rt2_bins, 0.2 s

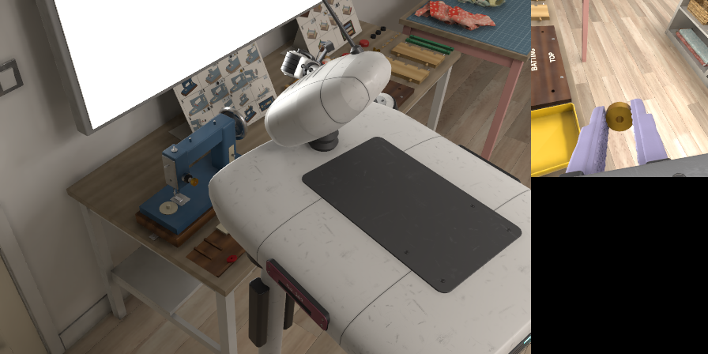R 630 -556 348, -18 -83 -53, -93 -3 37, 22. Base. Camera -362 543 1266, 59 -46 -66, -62 -79 0

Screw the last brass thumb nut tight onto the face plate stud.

0 128 128 128 128 128 128 217 128 128 128
